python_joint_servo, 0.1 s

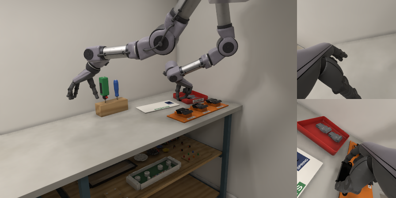R joints -18 6 84 -20 -93 144, 186 -414 876, 4 -6 -100, -75 -66 1, 34, tips 18 11 125, 23 75 126, 5 45 63, -12 44 55, -28 40 50. L joints 29 -15 55 160 49 -169, 623 5 996, 0 0 -100, -100 0 0, 96, tips 15 12 123, 26 -105 124, 5 -106 125, -16 -106 122, -40 -102 103. Torso joints 788. Base. Camera 114 1005 1298, 19 -94 -29, -98 -19 -3
right.servo_j([-0.308, 0.107, 1.465, -0.354, -1.629, 2.518])
right.gripper.move(0.034)
right.move_thumb(0.018, 0.011, 0.125)
right.move_index(0.023, 0.075, 0.126)
right.move_middle(0.005, 0.045, 0.063)
right.move_ring(-0.012, 0.044, 0.055)
right.move_little(-0.028, 0.040, 0.050)
left.servo_j([0.505, -0.263, 0.963, 2.791, 0.848, -2.942])
left.gripper.move(0.096)
left.move_thumb(0.015, 0.012, 0.123)
left.move_index(0.026, -0.105, 0.124)
left.move_middle(0.005, -0.106, 0.125)
left.move_ring(-0.016, -0.106, 0.122)
left.move_little(-0.040, -0.102, 0.103)
torso.move(0.788)
base.move(0.000, 0.000, 0.000)

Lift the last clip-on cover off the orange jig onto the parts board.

right.servo_j([-0.196, 0.102, 1.365, -0.388, -1.605, 2.534])
right.gripper.move(0.019)
right.move_thumb(0.019, 0.031, 0.122)
right.move_index(0.021, 0.056, 0.121)
right.move_middle(0.005, 0.044, 0.063)
right.move_ring(-0.012, 0.043, 0.055)
right.move_little(-0.028, 0.040, 0.051)
left.servo_j([0.506, -0.263, 0.962, 2.792, 0.848, -2.942])
